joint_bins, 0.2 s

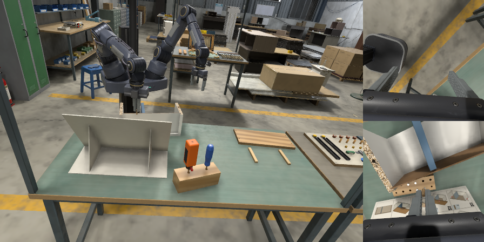R joints -2 58 12 54 -31 75 49, 635 -156 189, 0 0 -100, 50 86 0, 6. L joints 5 19 -11 108 -20 50 -81, 413 327 196, 0 -1 -100, 98 21 0, 104. Torso joints 591. Base. Camera 1565 -416 682, -76 43 -49, 44 89 11

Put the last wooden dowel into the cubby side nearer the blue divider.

130 95 127 164 133 124 142 0 128 128 128 128 128 128 128 240 128 128 128 128
